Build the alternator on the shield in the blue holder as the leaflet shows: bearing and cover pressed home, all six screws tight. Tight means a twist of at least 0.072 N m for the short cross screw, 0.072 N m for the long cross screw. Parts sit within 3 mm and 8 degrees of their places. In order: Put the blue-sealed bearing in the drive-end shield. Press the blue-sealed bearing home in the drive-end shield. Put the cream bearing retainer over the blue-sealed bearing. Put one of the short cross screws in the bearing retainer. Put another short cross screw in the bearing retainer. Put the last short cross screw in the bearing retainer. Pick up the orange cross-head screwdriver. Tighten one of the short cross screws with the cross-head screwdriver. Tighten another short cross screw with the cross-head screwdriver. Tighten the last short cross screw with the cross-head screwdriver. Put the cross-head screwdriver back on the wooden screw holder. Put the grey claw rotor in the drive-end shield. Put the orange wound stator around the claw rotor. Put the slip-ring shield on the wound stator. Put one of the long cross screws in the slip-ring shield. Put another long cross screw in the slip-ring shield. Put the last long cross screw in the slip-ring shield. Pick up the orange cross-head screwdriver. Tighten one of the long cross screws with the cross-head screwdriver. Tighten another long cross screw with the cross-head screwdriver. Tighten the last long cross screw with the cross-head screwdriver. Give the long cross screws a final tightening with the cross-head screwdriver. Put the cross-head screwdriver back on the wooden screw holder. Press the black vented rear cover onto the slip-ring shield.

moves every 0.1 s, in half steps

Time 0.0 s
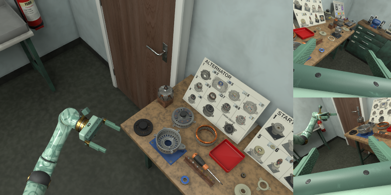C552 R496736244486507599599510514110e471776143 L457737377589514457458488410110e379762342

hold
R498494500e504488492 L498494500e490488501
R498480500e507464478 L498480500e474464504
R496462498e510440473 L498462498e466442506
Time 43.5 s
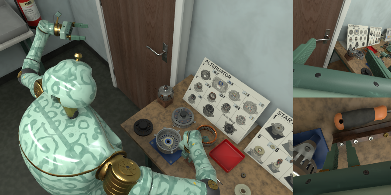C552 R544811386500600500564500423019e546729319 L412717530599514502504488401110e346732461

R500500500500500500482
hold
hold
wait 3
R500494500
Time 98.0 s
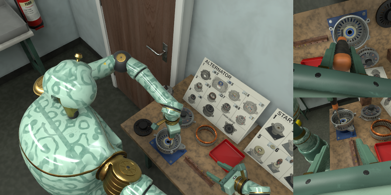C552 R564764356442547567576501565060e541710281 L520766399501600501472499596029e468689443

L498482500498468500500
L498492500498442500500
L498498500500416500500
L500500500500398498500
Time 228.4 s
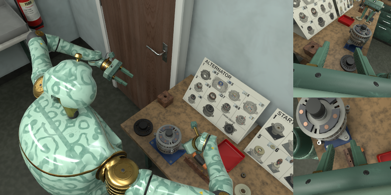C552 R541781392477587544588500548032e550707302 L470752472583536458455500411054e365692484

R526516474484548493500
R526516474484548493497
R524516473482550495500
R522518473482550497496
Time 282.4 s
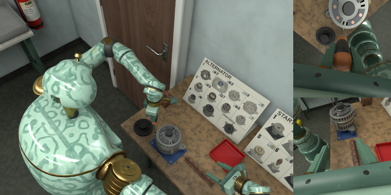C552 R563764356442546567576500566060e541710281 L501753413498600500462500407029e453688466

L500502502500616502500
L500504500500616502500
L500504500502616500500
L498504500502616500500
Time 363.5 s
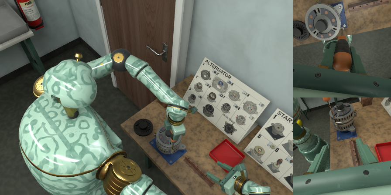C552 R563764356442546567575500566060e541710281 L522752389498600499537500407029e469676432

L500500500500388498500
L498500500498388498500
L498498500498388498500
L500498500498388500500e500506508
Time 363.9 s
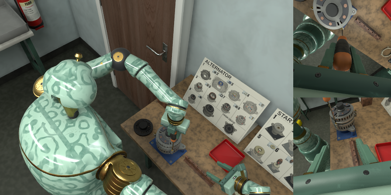C552 R563764356442546567575500566060e541710281 L523752389500600498594500465029e469676433

L500500500500388500500
L500502500500394500500
L498508500500434498500
L498514500500480500500
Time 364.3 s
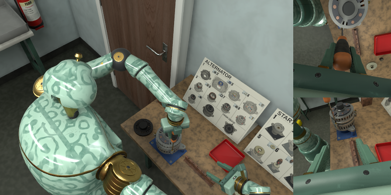C552 R563764356442546567575500566060e541710281 L523753389501600498597500524029e469677434

L498510500500514500500
L500506500500538500500
L500508500500572500500
L500506500500602500500
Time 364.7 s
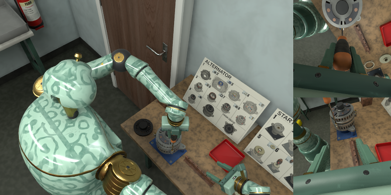C552 R563764356442546567576500566060e541710281 L523754389499600498599500486029e469678433

L498506500502614500500
L500506500502616500500
L500506502502618500500
L500506502500618500500
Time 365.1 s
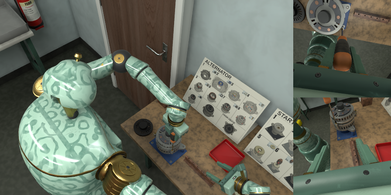C552 R563764356442546567576500566060e541710281 L522754389498600499554500416029e469678433

L500506502500616500500
L500506500502616500500
L500506500502618500500
L502506502500618500500
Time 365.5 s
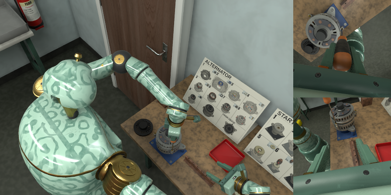C552 R563764356442546567575500566060e541710281 L522754389497600501482500402029e470677431

L502506502500618500500
L502506500500618500500
L502506500500618500500
L502506500500618500500
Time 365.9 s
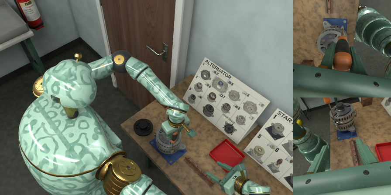C552 R563764356442546567575500566060e541710281 L522754389498600502408499460029e470677431

L502506500500618500500
L502506500500616500500
L502506500498616500500
L502506500498618500500
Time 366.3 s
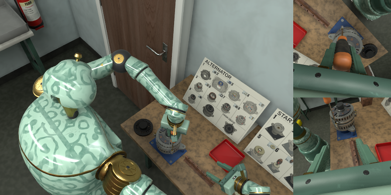C552 R563764356442546567575500566060e541710281 L523754389500600502410499543029e469677431

L500506498500618500500
L500506498500618500500
L500506498500618500500
L500506498500610502500
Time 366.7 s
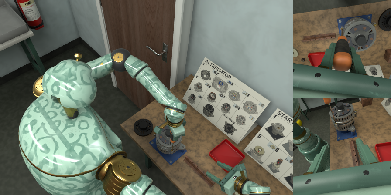C552 R563764356442546567576500566060e541710281 L523754389502600501474500597029e469676433

L500506498500570502500
hold
hold
L500506500498502500500
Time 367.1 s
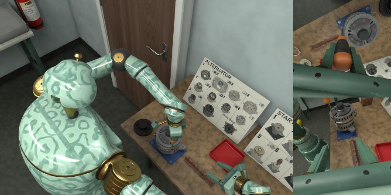C552 R563764356442546567576500566060e541710281 L523754389502600501494500600029e469677433

hold
hold
L500492498500498500500
L498480498500490500500
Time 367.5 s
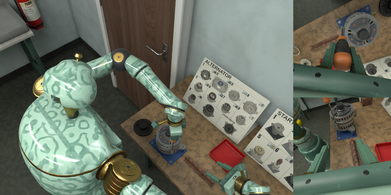C552 R563764356442546567576500566060e541710281 L523753389502600500494500600029e469676433

L498480498500468498500
L498492500500442498500
L498500500498416500500
L500500502498398500500
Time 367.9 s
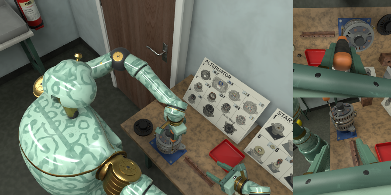C552 R563764356442546567576500566060e541710281 L523751389501600501446500584029e469675433

L500500502498390498500
L498500500500388498500
L496500500500388498500
L498498500498388498500
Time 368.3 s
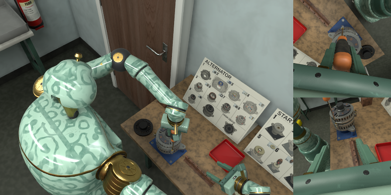C552 R563764356442546567576500566060e541710281 L523751389500600502401500516029e469675431

L500498500498388498500
L498500500498388498500
L498500500500388498500
L498500500500388500500
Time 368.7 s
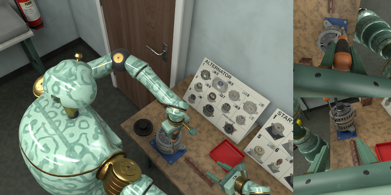C552 R563764356442546567576500566060e541710281 L523751389499600502422500437029e469675431

L498500500498388500500
L498500500498388498500
L498500500500388498500
L498500498500388498500
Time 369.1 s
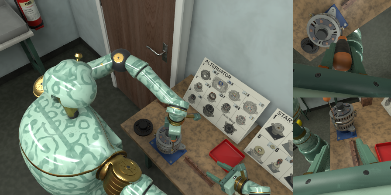C552 R563764356442546567576500566060e541710281 L522752389498600500495500400029e469676431

L500500498500388498500
L500498500498388500500
L500498500498388500500
L498500500500388498500
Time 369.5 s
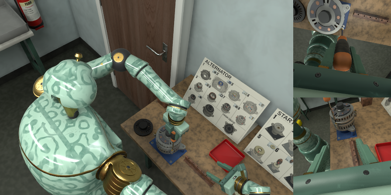C552 R563764356442546567576500566060e541710281 L523752389498600498571500430029e469676432

L498500500500388498500
L500500500498388498500
L500500500498388500500
L498500500498394500500
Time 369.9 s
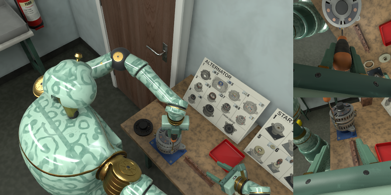C552 R563764356442546567576500566060e541710281 L523752389500600497600500496029e469675433

L498506500500434500500
L498514500500480500500
L500512500500514500500
L500506500500538500500
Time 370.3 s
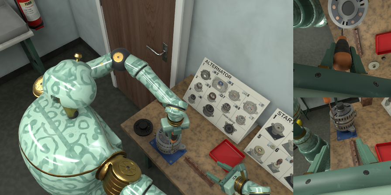C552 R563764356442546567576500566060e541710281 L523753389500600497599500517029e469676433

L500508500502568500500
L498506500502592500500
L498506500502604500500
L500506502502606500500
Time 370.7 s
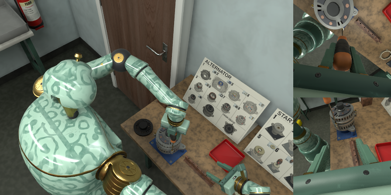C552 R563764356442546567576500566060e541710281 L522754389499600498588500452029e469676432

L500506502500608500500
L500506502500608500500
L500506500502606500500
L500506500502606500500
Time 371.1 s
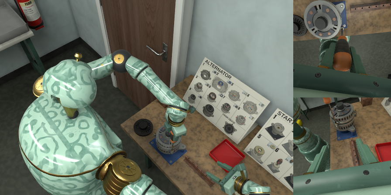C552 R563764356442546567575500566060e541710281 L522754389497600499528500404029e469677432

L500506502502606500500
L500506502500606500500
L502506502500608500500
L502506500500608500500
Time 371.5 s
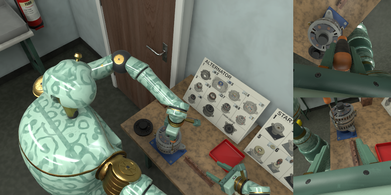C552 R563764356442546567575500566060e541710281 L522754389497600501452499412029e470677431

L502506500500608500500
L502506500500600498500
L500506500500564498500
L502506500500526498500
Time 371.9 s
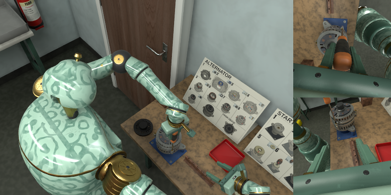C552 R563764356442546567575500566060e541710281 L522754389498600502413500451029e470677431

hold
hold
L502506500500544498500
L502504500500576500500
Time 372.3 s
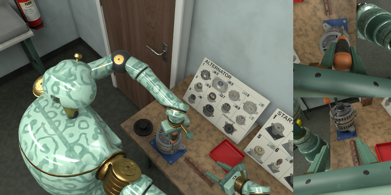C552 R563764356442546567575500566060e541710281 L522754389498600502405499469029e470677431

L502504500500558500500
L500504500498524498500
hold
hold
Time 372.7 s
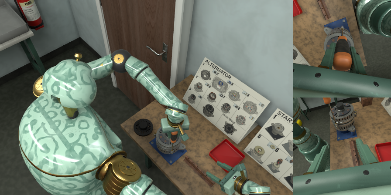C552 R563764356442546567575500566060e541710281 L522754389499600502401500485029e469676431

L502502498500496500500
L502496498500490500500
L500486498500488498500
L498476500498490498500
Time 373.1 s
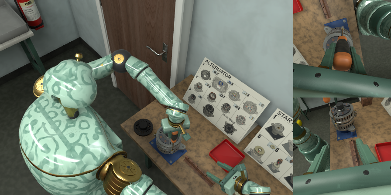C552 R563764356442546567576500566060e541710281 L523752389499600502402500478029e469676431

L488468501498492498500
L476466503500490500500
L457470509500490500500
L443476519500490502500
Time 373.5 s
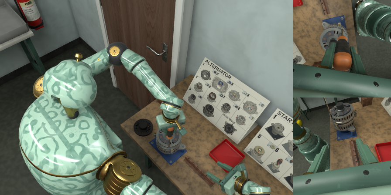C552 R563764356442546567575500566060e541710281 L516746390500600502404501471029e466670435

L438482532500492502500
L439486544500492502500
L444492557500490502500
L454498565500490502500
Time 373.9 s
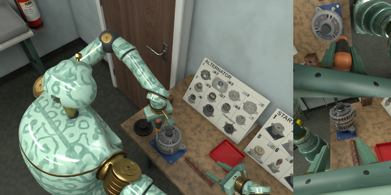C552 R563764356442546567575500566060e541710281 L505743399499600502406500466029e459664447

L470504568500492500500
L484510565500492500500
L493518550500490502500
L498524534500490502500
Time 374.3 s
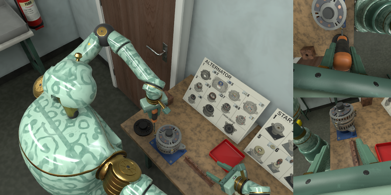C552 R563764356442546567576500566060e541710281 L501746413499600501409499459029e452665457

L501518518
hold
hold
hold
hold
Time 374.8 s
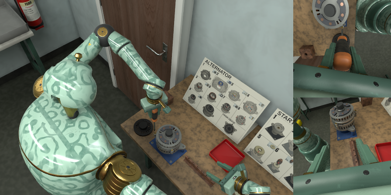C552 R563764356442546567576500566060e541710281 L501748414499600501410499457029e452666458

L500506498502492498500
L500512496502482498500
L500514496500478500500
L500512498500480500500
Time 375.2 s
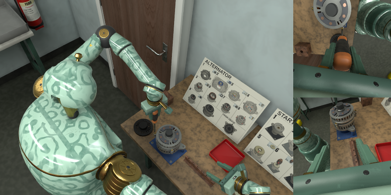C552 R563764356442546567576500566060e541710281 L501751413498600502416500446029e453667458

L500510498500480500500
L500508498500480500500
L500510500
L498514500500500500500
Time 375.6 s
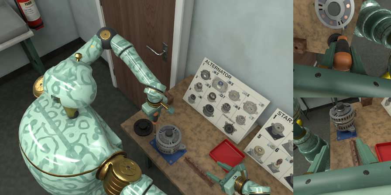C552 R563764356442546567575500566060e541710281 L501753413498600502422500438029e454669457

L498510500500518500500
L500506500500538500500
L500506500500564500500
L500504500500586500500
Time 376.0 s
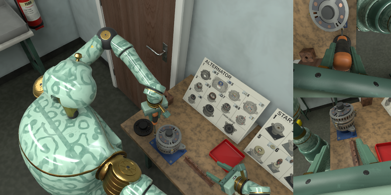C552 R563764356442546567575500566060e541710281 L501754413499600503405500469029e454669457

L500504500500598500500
L500504500500602500500
L500504500500602500500
L500504500500594502500
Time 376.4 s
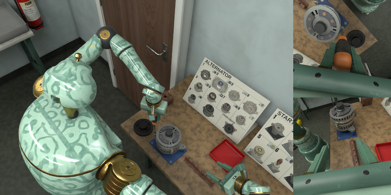C552 R563764356442546567575500566060e541710281 L501754413501600502408500540029e454668457

L500504498500560500500
L500504498500524500500
hold
hold
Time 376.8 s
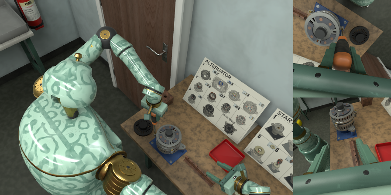C552 R563764356442546567575500566060e541710281 L502754413501600503416499555029e454668457

L498500500498496500500
L498496500498490500500
L498486500498488500500
L500474500500488500500
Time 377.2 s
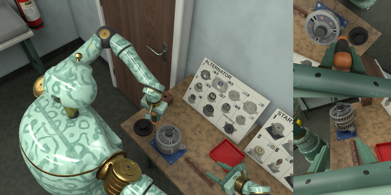C552 R563764356442546567576500566060e541710281 L502752413501600502413500549029e453668458

L503468508500478500500
L513466521500464498500
L528470534500458500500
L542476541500458500500
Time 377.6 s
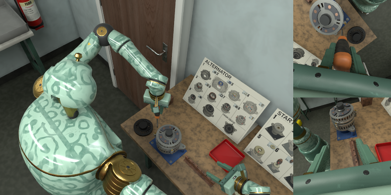C552 R563764356442546567576500566060e541710281 L505746417500600502404500529029e452665458

L556482538500460500500
L566486530502460498500
L575492517502458498500
L576496503500458498500
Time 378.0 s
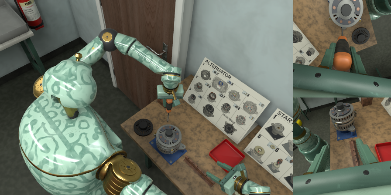C552 R563764356442547567576500566060e541710281 L521743424499600502400499494029e457668453

L569502490500460498500
L557510481502460498500
L541520481502458498500
L527526482500462498500
